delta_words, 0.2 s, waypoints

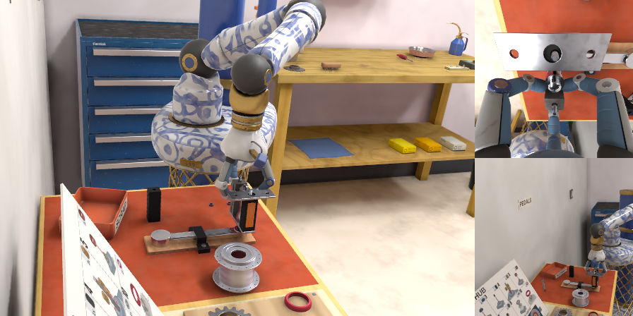R 45 473 922, 0 100 -1, -98 0 20, 22, tips 0 -19 132, 17 9 132, -17 10 132. Base. Camera 555, 3 39 92, 100 -9 0

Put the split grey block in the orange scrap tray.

R left 1 up 6 close 15t500513491i480489484m520488485 B500500500
